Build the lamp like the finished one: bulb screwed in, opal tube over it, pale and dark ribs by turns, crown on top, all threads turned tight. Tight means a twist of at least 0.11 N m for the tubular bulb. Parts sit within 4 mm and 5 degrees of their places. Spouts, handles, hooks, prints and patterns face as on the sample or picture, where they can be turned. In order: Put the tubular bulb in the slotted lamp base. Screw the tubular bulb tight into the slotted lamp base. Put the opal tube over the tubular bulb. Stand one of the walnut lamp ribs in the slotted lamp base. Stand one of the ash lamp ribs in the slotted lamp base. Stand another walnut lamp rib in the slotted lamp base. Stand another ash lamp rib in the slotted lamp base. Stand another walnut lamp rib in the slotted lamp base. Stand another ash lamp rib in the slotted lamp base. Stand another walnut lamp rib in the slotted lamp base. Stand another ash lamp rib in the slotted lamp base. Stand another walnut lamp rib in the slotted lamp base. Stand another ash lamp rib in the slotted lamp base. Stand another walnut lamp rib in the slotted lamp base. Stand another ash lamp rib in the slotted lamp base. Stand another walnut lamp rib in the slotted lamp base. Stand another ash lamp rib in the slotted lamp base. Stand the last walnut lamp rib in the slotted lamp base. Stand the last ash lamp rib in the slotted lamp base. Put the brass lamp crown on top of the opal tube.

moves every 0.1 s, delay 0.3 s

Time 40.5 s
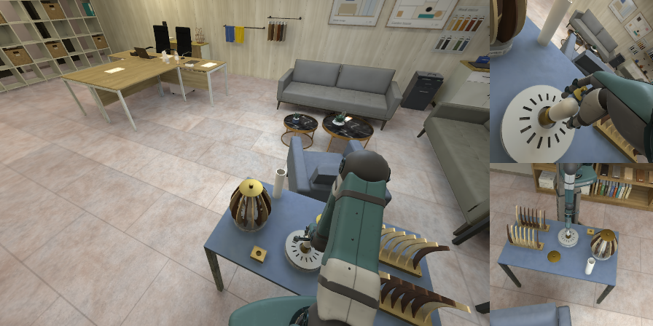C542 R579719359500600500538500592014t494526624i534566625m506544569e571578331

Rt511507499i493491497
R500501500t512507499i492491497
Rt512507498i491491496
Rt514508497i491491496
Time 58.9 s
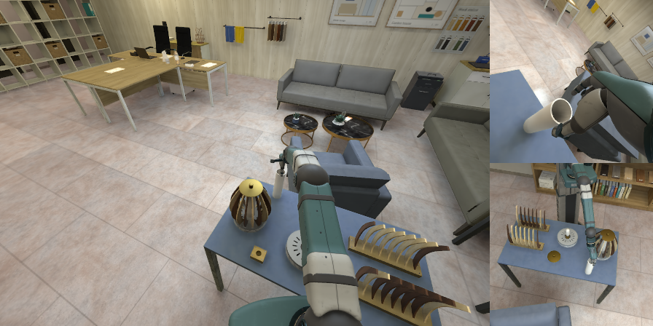C542 R556693454500600500509500600053t515500624i515593625m506543574e550603345

R501510500t500504500i500496500
R500515500t500501500i500499500
R500519499
R500519500
R500515500i500501500
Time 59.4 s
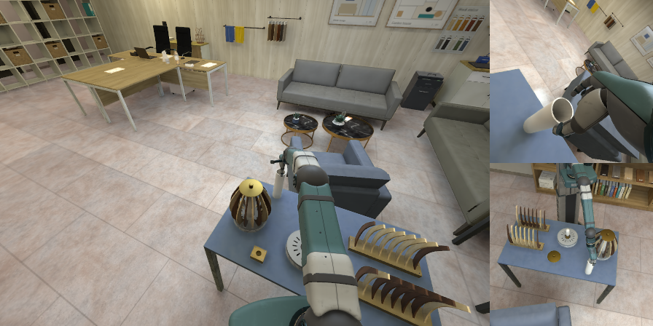C542 R556695454500600500509500600048t515504624i515589625m506543574e550604345

R500509500
R500504500
R500501500
hold
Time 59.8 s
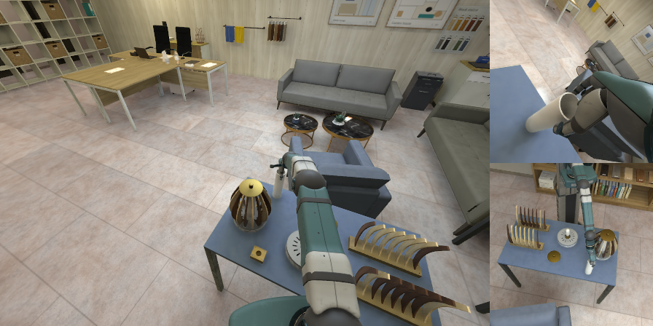C542 R556702454500600500509500600046t515505624i515589625m506543574e550610346

hold
Rt500503500i500496500
Rt500505500i500495500
Ri500495500
Rt500504500i500495500
Rt500504500i500495500
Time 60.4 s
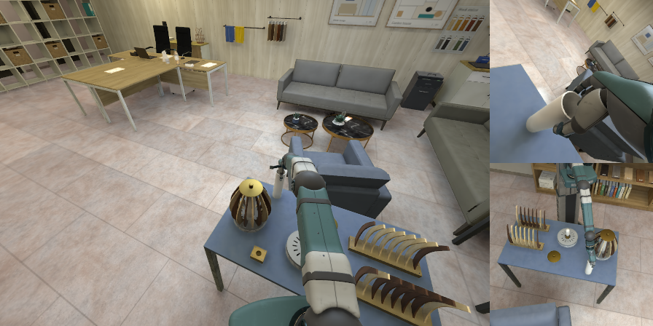C542 R556704454500600500509500600046t515505624i515588625m506543574e550611346

Rt500504500i500495500
Rt500504500i500495500
Rt500501500i500498500
Rt501508499i501491499m500500498
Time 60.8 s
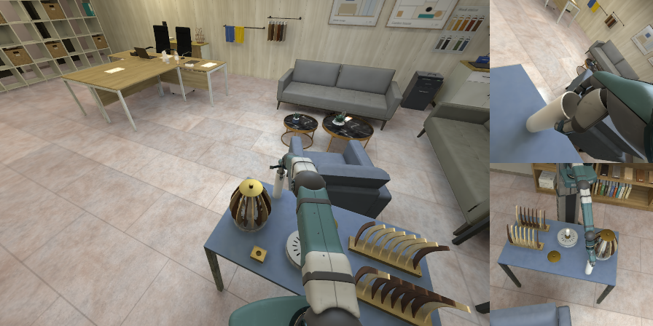C542 R556704454500600500509500600037t515510624i515582625m506543574e550611346

Rt501516498i501484498m500500497
Rt501518498i502482497m500500497
R501497497t501520498i502480497m500500497
R502492493m500500497
R504484485500501500500m500500497
R506475477m500500497
R509465467500502500500
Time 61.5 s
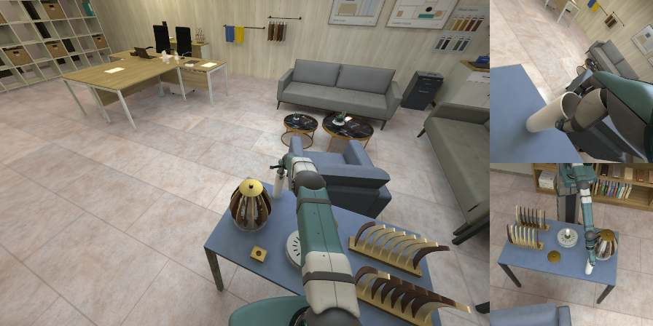C542 R556703453500600500509500600033t515513624i515579625m506543571e550610346

R511457459500502500500m500500497
R513448450499503500500
R515442442499504500500m500500497
R517444436499505500500
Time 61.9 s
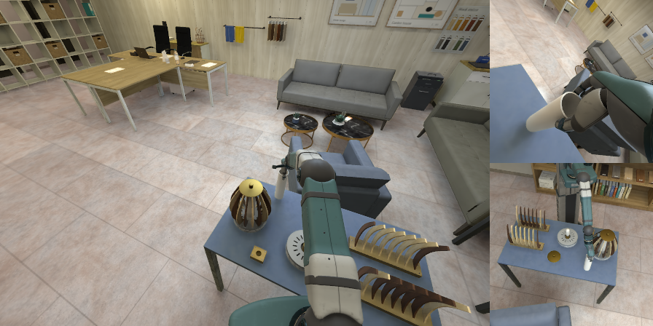C542 R558694444500600500510500599033t515513625i515579625m506544567e552592342

R518449434499505500500
R518458433499505500500m500501499
R518467433498506500500
R518477433498507500500
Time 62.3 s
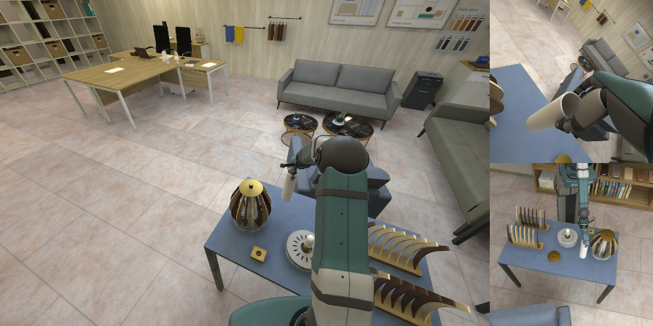C542 R564672421500600501516499599033t515513625i515579625m506544564e553563324

R519486434499507500500
R518493438499507500500
R517498443498507500500
R515500451498507500500
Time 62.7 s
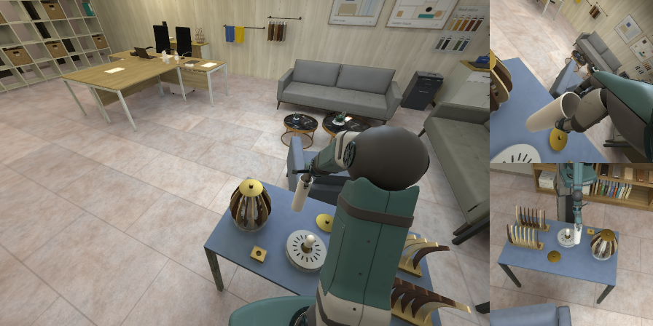C542 R571657393500600501524499597034t515513625i515579625m506545563e553545301

R513502459499506500500
R510506469499505500500
R508511478499504500500
R506511487
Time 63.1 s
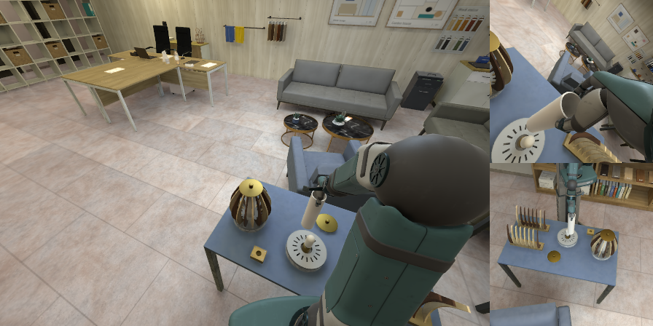C542 R577656370500600501534500594034t515513625i515579625m506545563e551538285

R503509494
R502505498
hold
hold
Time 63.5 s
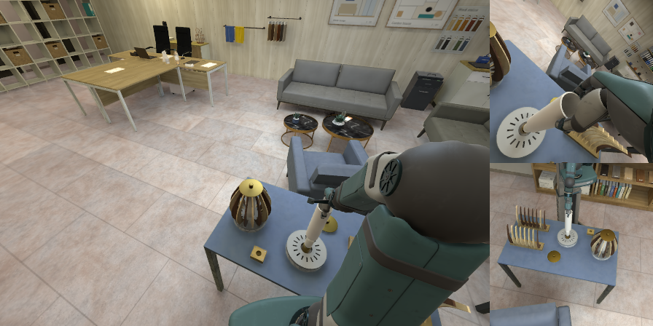C542 R580659360500600500539500592034t515513625i515579625m506545563e551538281

hold
R500501500
R500503500
R501507501
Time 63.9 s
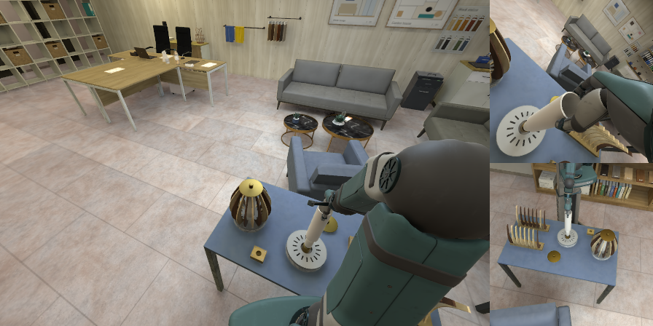C542 R581661359500600500539500592034t515513625i515579625m506545563e552538282

R501511501499500500500
R501516501499500501500
R501520502499501501500
R502524503499500501500
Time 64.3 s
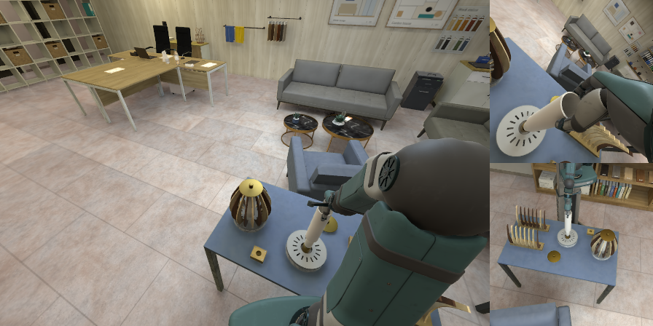C542 R581662359500600500539500592034t515513625i515579625m506545563e553538284

R502528503498500501500
R501530502
R501529502499500500500
R501526502499500500500
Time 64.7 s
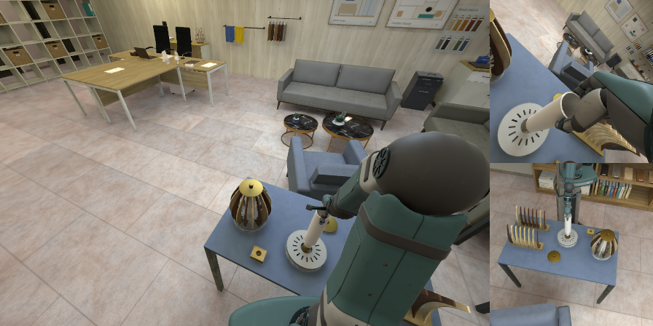C542 R581671360499600498540502592034t515513625i515579625m506545563e556541292

R501522502
R500517501499500500500
R500513500
R500509500
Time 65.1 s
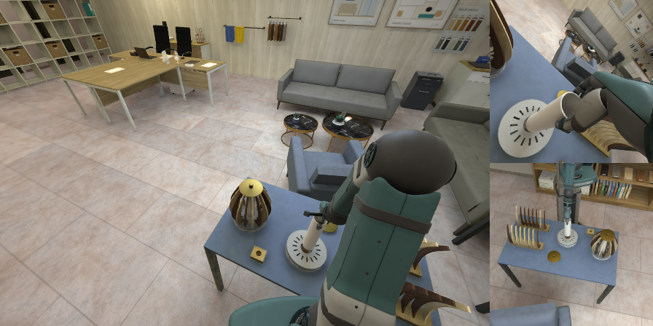C542 R582683361498600496539505592034t515513625i515579625m506545563e561548303

R500505500
R500502501
hold
hold
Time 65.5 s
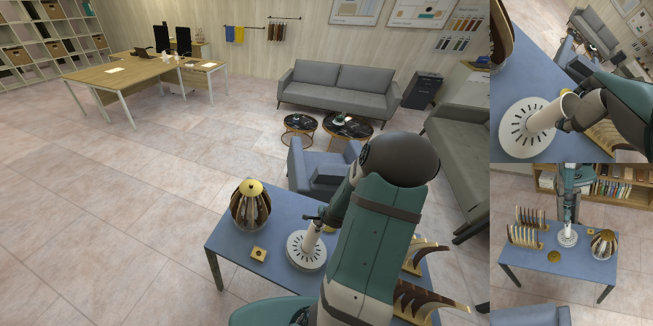C542 R582689361498600495539506592034t515513625i515579625m506545563e563552309

hold
Rt501520497m499497500
hold
Rm499497500
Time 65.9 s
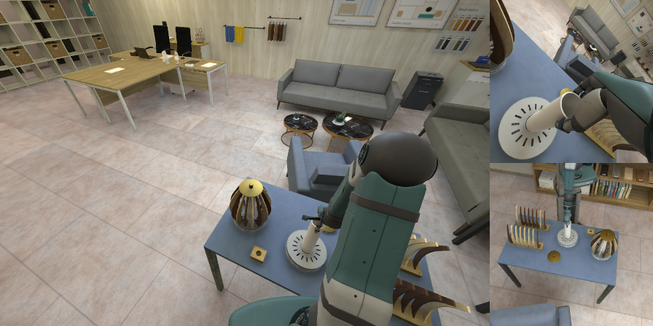C542 R582690361498600495539506592034t515513625i515579625m506545563e564552309

Rm500498501
hold
hold
hold
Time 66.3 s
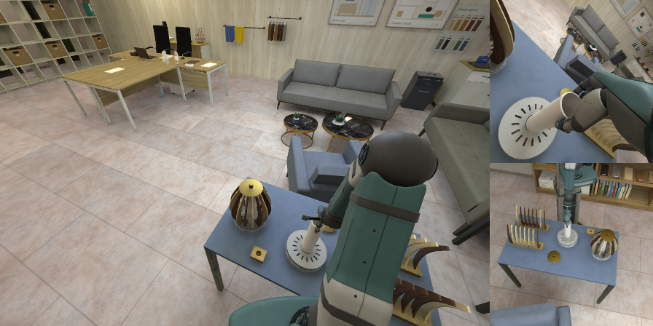C542 R582690361498600495539506592032t515513625i515579625m505542563e564552309

hold
hold
hold
R500500500
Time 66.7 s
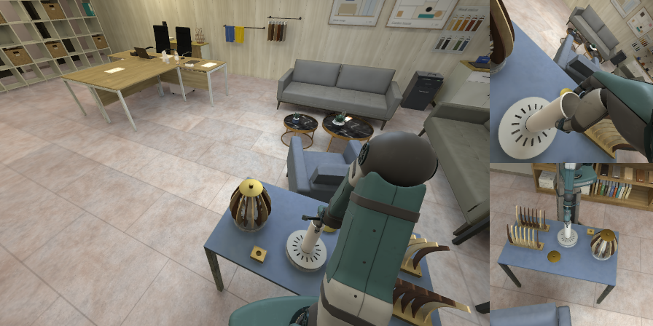C542 R582690361498600495539506592032t515513625i515579625m506540564e564552309

R500501500499500500500
R500502500
R499502500
R499502500
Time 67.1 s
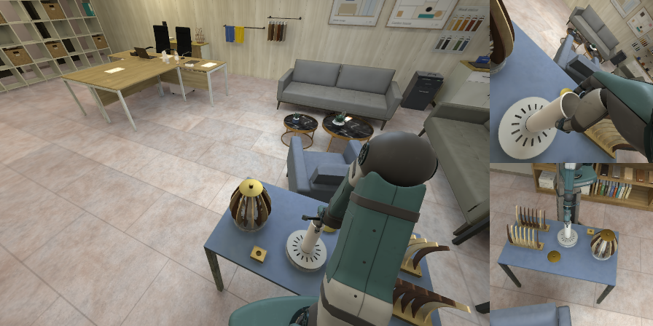C542 R582690361498600495539506592032t515513625i515579625m506540564e564552310

hold
R500501500500500500500
R500501501
R500501502
